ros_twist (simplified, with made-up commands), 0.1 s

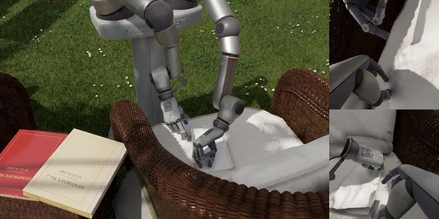R 449 -8 446, 17 44 -88, 89 -46 -5, 44, tips 16 5 137, 27 96 138, 6 36 99, -11 31 88. L 617 1 400, 51 -14 -85, 12 99 -9, 0, tips 17 -34 136, 24 -68 137, 5 -32 85, -11 -28 75. Camera 1296 -434 1307, -73 29 -62, 37 93 -1

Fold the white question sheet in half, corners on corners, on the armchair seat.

right_twist: {linear: {x: 0.000, y: 0.000, z: 0.000}, angular: {x: 0.00, y: 0.00, z: 0.00}}
right_gripper: {position: 0.045}
right_thumb: {thumb_x: 0.000, thumb_y: 0.000, thumb_z: 0.000}
right_index: {index_x: 0.000, index_y: 0.000, index_z: 0.000}
right_middle: {middle_x: 0.000, middle_y: 0.000, middle_z: 0.000}
right_ring: {ring_x: 0.000, ring_y: 0.000, ring_z: 0.000}
left_twist: {linear: {x: -0.003, y: -0.005, z: 0.028}, angular: {x: -0.03, y: -0.06, z: 0.13}}
left_gripper: {position: 0.002}
left_thumb: {thumb_x: 0.000, thumb_y: 0.000, thumb_z: 0.000}
left_index: {index_x: 0.000, index_y: 0.000, index_z: 0.000}
left_middle: {middle_x: 0.000, middle_y: -0.007, middle_z: 0.016}
left_ring: {ring_x: 0.000, ring_y: -0.001, ring_z: 0.016}
